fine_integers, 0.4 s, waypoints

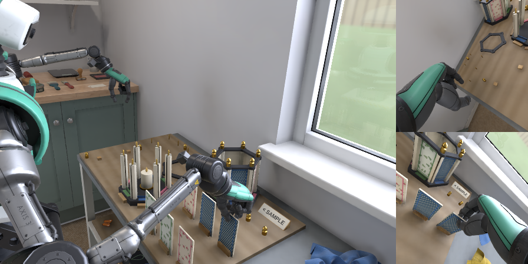R 534 -337 125, 4 2 -100, 98 18 5, 0, tips 16 43 123, 21 57 124, 4 56 125, -10 40 66, -21 39 59. L 471 423 237, -1 0 -100, -88 48 1, 20, tips 15 -22 124, 15 -72 125, 6 -43 74, -9 -40 66, -22 -39 59. Base. Camera 119 -873 637, 46 80 -38, 87 -48 4
53418,-33679,12535,19995,23965,728,0,1581,4280,12316,2079,5696,12361,402,5576,12525,-971,4030,6623,-2092,3915,5920,47099,42267,23747,15942,-27030,-90,1992,1525,-2247,12450,1494,-7178,12532,607,-4300,7429,-947,-4033,6595,-2156,-3874,5947,0,0,0

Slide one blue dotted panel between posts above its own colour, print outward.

53430,-33680,13482,19995,23966,726,0,1680,5362,11884,2051,5226,12206,473,5079,12315,-976,4036,6643,-2116,3898,5973,47102,42262,23751,15941,-27031,-92,1958,1541,-2307,12449,1470,-7147,12529,607,-4324,7408,-949,-4046,6599,-2140,-3862,5938,-7,11,1
